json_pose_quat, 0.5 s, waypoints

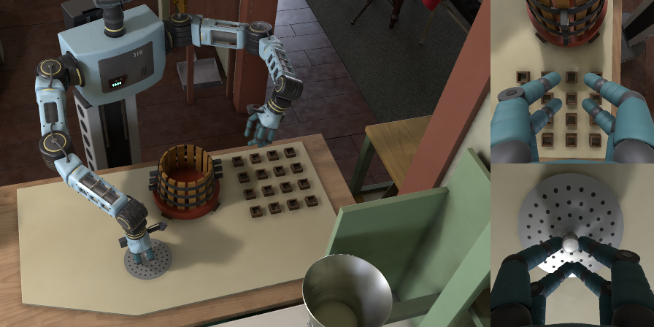R 623 -252 911, 1 7 -100, 98 -17 0, 14, tips 18 -17 130, 19 13 130, -19 5 130, -19 -5 130. L 532 225 1075, -13 -40 -91, -94 35 -2, 26, tips 18 21 131, 19 -21 131, -19 -21 131, -19 21 131. Base. Camera 1499 -645 2455, -49 43 -76, 59 80 7
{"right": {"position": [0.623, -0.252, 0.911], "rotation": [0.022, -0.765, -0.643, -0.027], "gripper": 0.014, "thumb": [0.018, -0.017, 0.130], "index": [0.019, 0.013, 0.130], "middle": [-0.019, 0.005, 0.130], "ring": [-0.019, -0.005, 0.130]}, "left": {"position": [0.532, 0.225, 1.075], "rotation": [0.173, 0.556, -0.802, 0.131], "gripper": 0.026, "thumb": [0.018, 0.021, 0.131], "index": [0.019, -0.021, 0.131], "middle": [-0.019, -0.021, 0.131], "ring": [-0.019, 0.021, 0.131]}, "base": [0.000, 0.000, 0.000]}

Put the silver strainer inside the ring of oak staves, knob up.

{"right": {"position": [0.614, -0.238, 0.998], "gripper": 0.000, "thumb": [0.018, 0.012, 0.114], "index": [0.019, -0.027, 0.099], "middle": [-0.019, -0.033, 0.097], "ring": [-0.019, 0.033, 0.096]}, "left": {"rotation": [0.174, 0.556, -0.802, 0.132], "middle": [-0.019, -0.020, 0.131]}}
